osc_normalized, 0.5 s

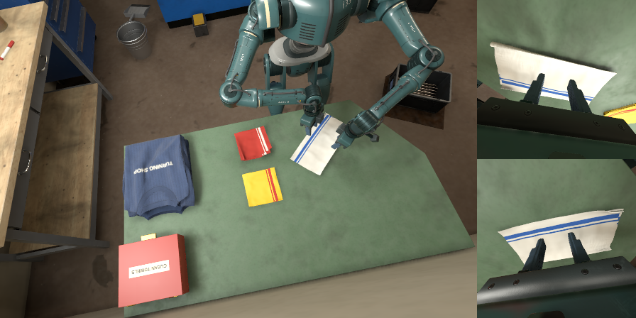R 390 -66 880, 14 14 -98, -70 72 0, 43. L 475 20 881, -14 -13 -98, 70 -72 0, 44. Base. Camera 875 -401 1843, -39 -1 -92, 17 98 -8

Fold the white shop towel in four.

[-0.010, 0.048, -0.259, 0.000, 0.000, 0.000, 0.21, 0.011, 0.021, -0.267, 0.000, 0.000, 0.000, 0.20, 0.000, 0.000, 0.000]
